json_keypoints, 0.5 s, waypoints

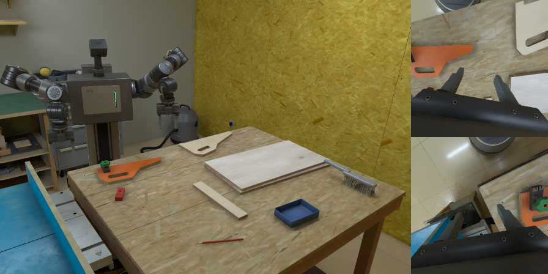R 551 -224 117, 0 0 -100, -6 100 0, 77. L 569 282 209, 0 0 -100, 16 99 0, 68. Base. Camera 2125 -135 808, -86 35 -38, 36 93 4
{"right": {"points": [551.2, -223.8, 237.0, 554.2, -272.1, 116.9, 548.0, -175.3, 117.0]}, "left": {"points": [568.6, 281.4, 328.9, 575.8, 325.2, 209.0, 561.3, 238.0, 208.9]}, "base": [0.0, 0.0, 0.000]}

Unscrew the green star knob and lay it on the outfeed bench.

{"right": {"points": [573.1, -105.3, 237.8, 588.5, -139.2, 117.9, 558.9, -71.9, 117.6]}, "left": {"points": [555.5, 235.5, 297.7, 587.8, 254.0, 177.8, 523.5, 217.8, 177.6]}}
